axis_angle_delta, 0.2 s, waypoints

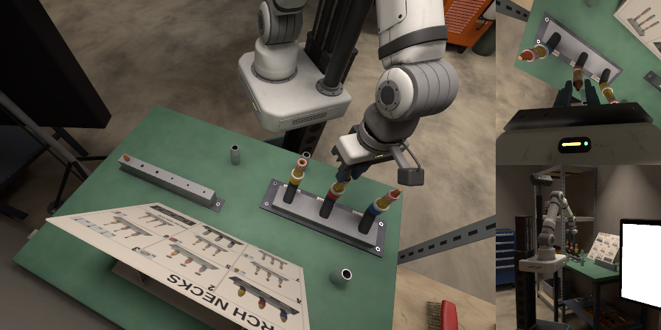R 98 495 185, 0 -1 -100, 100 -7 0, 24. Base. Camera 384 658 609, -18 -51 -84, -95 32 1

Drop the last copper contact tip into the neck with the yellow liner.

position: 0.0 0.0 0.9
base: 0.0 0.0 0.0
